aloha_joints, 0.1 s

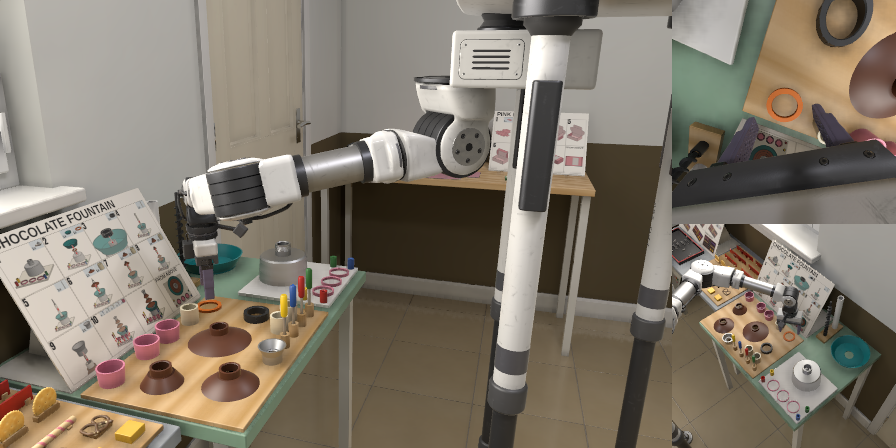R joints -37 82 102 91 98 77 89, 771 -86 61, 0 -1 -100, -58 82 0, 74. Torso joints 675. Base. Camera 176 947 562, 26 -92 -29, -96 -27 0
[-0.643, 1.428, 1.788, 1.582, 1.712, 1.352, 1.556, 0.67, 0.675, 0.000, 0.000, 0.000]

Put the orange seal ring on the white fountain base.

[-0.637, 1.402, 1.814, 1.565, 1.735, 1.324, 1.559, 0.67, 0.675, 0.000, 0.000, 0.000]
